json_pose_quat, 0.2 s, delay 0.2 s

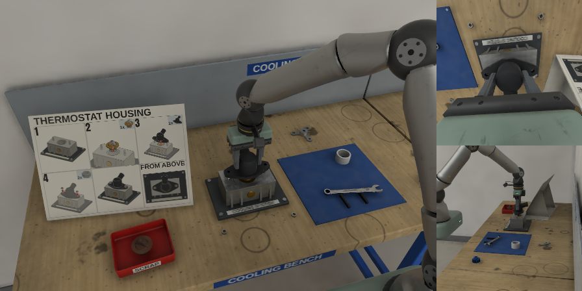R 513 220 983, 1 0 -100, 1 100 0, 56. Camera -142 477 1657, 73 -19 -66, -26 -96 -1
{"arm": {"position": [0.513, 0.220, 0.983], "rotation": [0.003, 0.003, 1.000, -0.001], "gripper": 0.056}}

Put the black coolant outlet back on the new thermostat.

{"arm": {"position": [0.513, 0.220, 0.963], "rotation": [0.003, 0.002, 1.000, -0.001], "gripper": 0.046}}
